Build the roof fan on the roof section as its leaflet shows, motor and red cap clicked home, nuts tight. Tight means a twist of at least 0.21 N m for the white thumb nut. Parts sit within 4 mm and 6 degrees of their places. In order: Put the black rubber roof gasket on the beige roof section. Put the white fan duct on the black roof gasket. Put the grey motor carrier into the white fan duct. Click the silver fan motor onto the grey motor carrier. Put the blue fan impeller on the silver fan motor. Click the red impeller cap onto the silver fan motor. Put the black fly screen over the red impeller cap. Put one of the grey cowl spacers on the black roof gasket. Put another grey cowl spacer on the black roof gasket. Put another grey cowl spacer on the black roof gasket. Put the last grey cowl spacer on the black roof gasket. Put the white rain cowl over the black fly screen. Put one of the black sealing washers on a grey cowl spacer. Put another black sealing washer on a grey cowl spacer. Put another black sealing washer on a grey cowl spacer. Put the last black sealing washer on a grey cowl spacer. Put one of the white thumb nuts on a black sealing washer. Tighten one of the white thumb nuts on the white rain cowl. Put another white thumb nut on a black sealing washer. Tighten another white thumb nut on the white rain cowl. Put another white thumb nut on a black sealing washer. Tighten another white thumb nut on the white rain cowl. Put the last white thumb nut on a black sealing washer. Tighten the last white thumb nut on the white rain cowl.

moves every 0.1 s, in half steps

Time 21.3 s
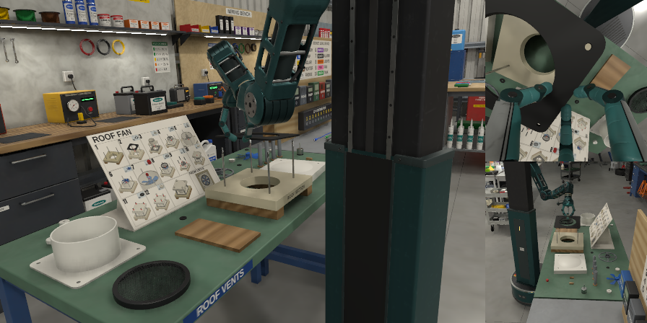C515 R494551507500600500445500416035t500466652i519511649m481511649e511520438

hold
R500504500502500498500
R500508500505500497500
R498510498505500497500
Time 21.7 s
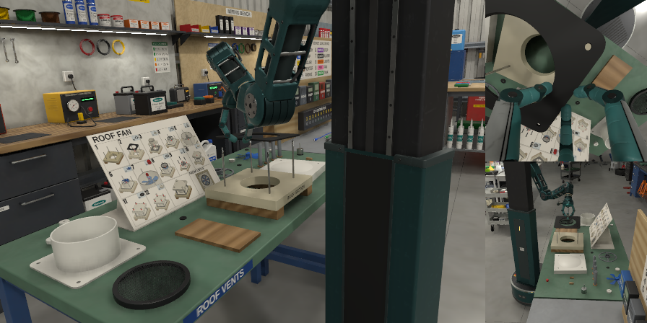C515 R494552507501600501445502416035t500466652i519511649m481511649e511520437

R498510498506500499500
R498512498507500497500
R498512500505498497500
R498510500505498497500
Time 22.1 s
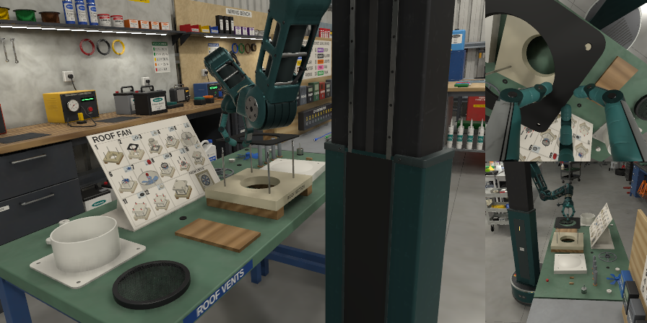C515 R494554507503600505446506416035t500466652i519511649m481511649e511521435

R500510500505500497500
R500510500504500499500
R498510498504500499500
R498510498505500497500
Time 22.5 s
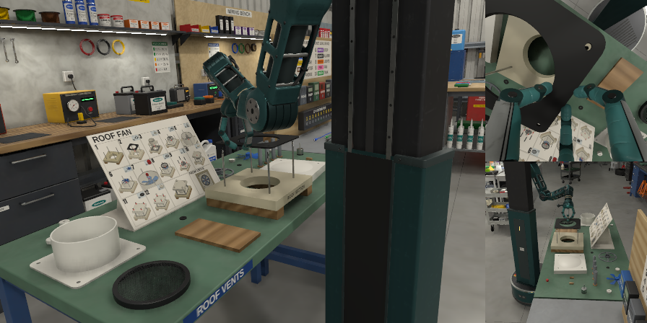C515 R494557507504600508446509416035t500466652i519511649m481511649e512522433

R500512500505500497500
R500512500
R500510500
R500510500
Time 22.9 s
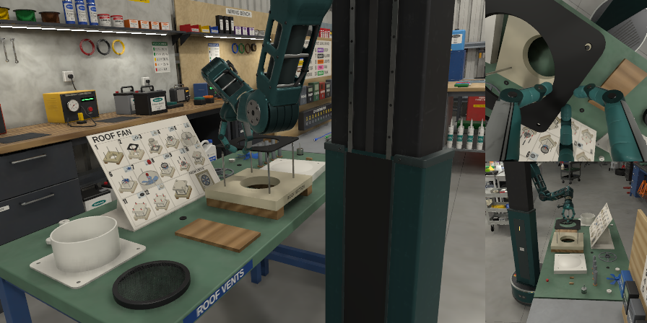C515 R494559507506599510446511416035t500466652i519511649m481511649e512523431

R500512500
R500512498
R500510498
R500506500
